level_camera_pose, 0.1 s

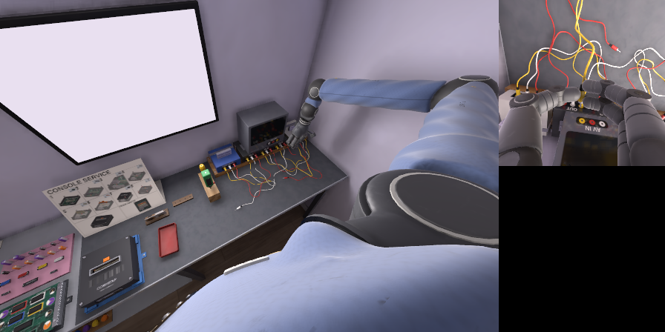R 282 731 737, -4 100 6, -80 0 -60, 2, tips 0 -14 159, 15 10 160, -15 12 161. Base. Head -29 52. Camera 927, 0 79 62, 100 0 0
R571683434496600506420500440002t500500500i500500500m500500500 B500500500 E500500

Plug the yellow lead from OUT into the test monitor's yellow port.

R559690440496600507415500447000t500517488i500488491m500483490 E499500
